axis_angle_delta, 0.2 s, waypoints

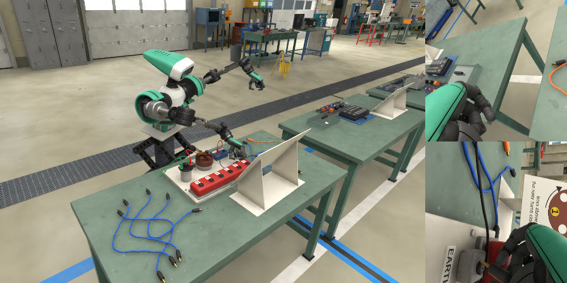R 564 -63 60, 33 -63 -70, 88 47 -1, 11, tips 17 28 106, 18 63 107, 6 44 74, -10 40 66, -22 40 58. L 448 457 325, 1 -1 -100, -92 -39 0, 16, tips 18 -25 106, 17 -68 108, 6 -44 74, -10 -40 66, -21 -39 60. Base. Camera 1053 -1311 917, -41 77 -48, 87 49 4

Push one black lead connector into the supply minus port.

right position: 0.3 0.0 0.1; rotation: -0.70 0.51 0.49 2.0; gripper: 1.5; thumb: 0.0 -0.1 0.0; index: -0.2 0.7 0.2; middle: 0.0 0.0 0.0; ring: 0.0 0.0 0.0; little: 0.0 0.0 0.1
left position: 0.1 0.0 0.0; gripper: 1.6; thumb: 0.0 0.0 0.0; index: 0.0 0.0 0.0; middle: 0.0 0.0 0.0; ring: 0.0 0.0 0.0; little: 0.1 0.0 -0.1
base: 0.0 0.0 0.0
